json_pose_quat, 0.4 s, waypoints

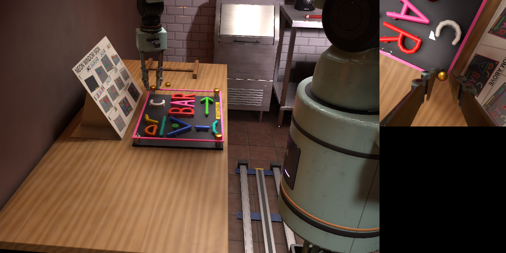R 610 -729 69, 0 0 -100, 94 34 0, 35. Base. Camera 330 779 694, 6 -87 -48, -100 -8 2
{"arm": {"position": [0.610, -0.729, 0.069], "rotation": [0.002, 0.575, 0.818, -0.001], "gripper": 0.035}, "base": [0.000, 0.000, 0.000]}

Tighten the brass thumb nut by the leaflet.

{"arm": {"position": [0.609, -0.729, 0.069], "rotation": [0.002, 0.574, 0.819, 0.000], "gripper": 0.013}}
